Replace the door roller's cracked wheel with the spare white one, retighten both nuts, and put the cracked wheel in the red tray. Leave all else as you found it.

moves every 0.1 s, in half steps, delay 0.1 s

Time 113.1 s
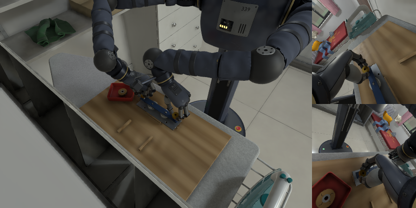C551 R478650384500600500600500509018t515531623i524564625m506564624r490543556l478542551e444584453 L509650357500600500424499565018t514469624i524436625m506437625r490457556l478458550e563586349

R500508500 L502508500
R500508500
L500502500
hold
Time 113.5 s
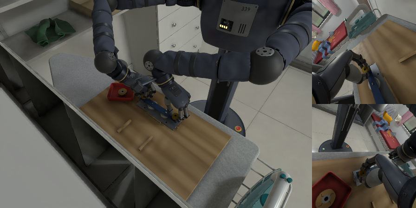C551 R478651384500600500600500509018t515531623i524564625m506564625r490543555l478542551e444585453 L509651357500600500424500565018t514470624i523437625m506437625r490457556l478458550e563587349

hold
R498500500500506500500 L500500500500506500500
R500500500500518500500 L500502500500518500500
R500500500500554502500e493490549 L502502500500554500500e522508478
R499500502500590502500 L502502500500590500500e539516464
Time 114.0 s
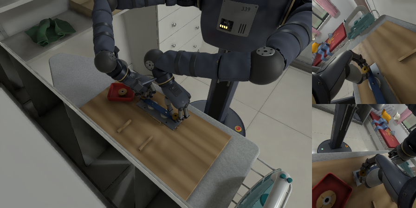C551 R478651384500600500600500499018t515531623i524564625m506564625r490543556l478542551e443584457 L509651357500600500432500573018t514470624i523437625m506437625r490457556l478458550e565587347

R500500502500604500500 L502500500500604500500e553508455
R500500502498604500500 L500500500500604500500
R500500500498592500500e505484567 L500500500498592500500
R500500500498578500500 L502500500500578500500
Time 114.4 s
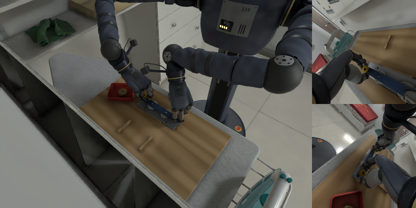C551 R478651384499600501579501439018t514531623i524564625m506565625r490543556l478542551e443583471 L509651357500600500489500599018t515470624i523437625m505438625r490457556l478458550e573588340

R500500500500570500500 L502502500500568500500
R500502500500566500500e503492522 L502502500500566502500e554498469
R500502500500564500500 L502500500500566502500
R500500502500564500500 L502500500502564500500
